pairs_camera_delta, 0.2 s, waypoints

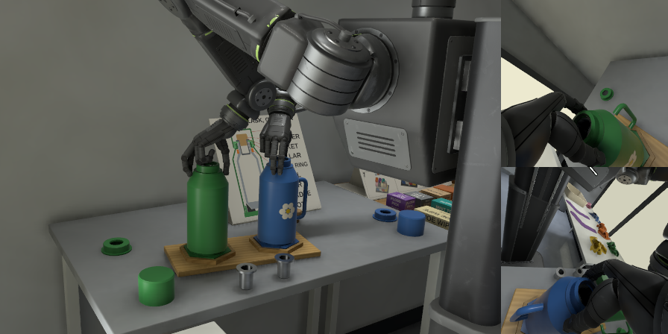R 68 -4 1156, -3 97 26, -23 24 -94, 66, tips 13 0 105, 19 79 106, 6 79 106, -8 34 55, -18 33 50. L -92 8 1095, -3 97 26, 99 -1 14, 65, tips 13 0 105, 20 -79 107, 6 -78 105, -9 -34 55, -18 -33 50. Base. Camera 501, 3 -97 -26

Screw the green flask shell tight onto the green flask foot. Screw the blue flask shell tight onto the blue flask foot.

R: position x=+0 y=+2 z=+0 rotation rx=-0.2 ry=+3.6 rz=+0.9 grip=-4 thumb thumb_x=+0 thumb_y=+4 thumb_z=+0 index index_x=+1 index_y=-2 index_z=+0 middle middle_x=+0 middle_y=-4 middle_z=+0 ring ring_x=+0 ring_y=+0 ring_z=-1 little little_x=+1 little_y=+0 little_z=-1 | L: position x=+0 y=+1 z=+1 rotation rx=-0.2 ry=+3.6 rz=+1.2 grip=-17 thumb thumb_x=+0 thumb_y=-5 thumb_z=+0 index index_x=+0 index_y=+1 index_z=-1 middle middle_x=+0 middle_y=+4 middle_z=+0 little little_x=+0 little_y=+0 little_z=-1 | base forward=+0 left=+0 turn_left=+0.0
